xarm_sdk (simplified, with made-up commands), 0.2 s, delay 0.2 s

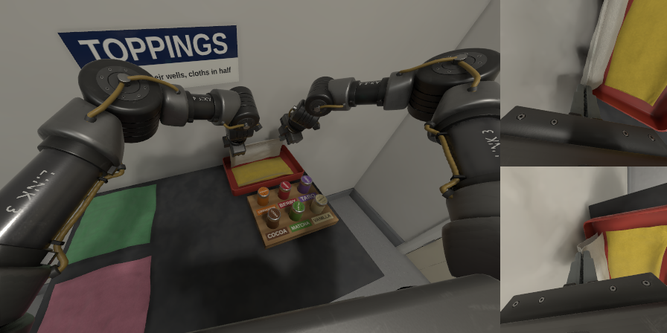R 706 -243 130, 56 10 -82, -81 -14 -57, 3. L 670 -24 127, 55 10 -83, -82 -14 -56, 3. Base. Head -9 46. Camera 130 -13 569, 69 -10 -72, -15 -99 0
right.set_servo_cartesian([705.6, -243.2, 129.9, -145.6, 0.1, -80.3])
right.set_gripper_position(20)
left.set_servo_cartesian([669.6, -24.1, 127.4, -145.8, 0.2, -80.4])
left.set_gripper_position(20)
base.move(0.0, 0.0, 0.0)
head.move(-8.7, 45.9)

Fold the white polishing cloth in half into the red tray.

right.set_servo_cartesian([682.1, -246.4, 113.9, -150.4, -0.1, -80.3])
right.set_gripper_position(2)
left.set_servo_cartesian([645.5, -28.0, 112.4, -150.8, 0.0, -80.3])
left.set_gripper_position(3)
base.move(-0.2, 0.0, 0.0)
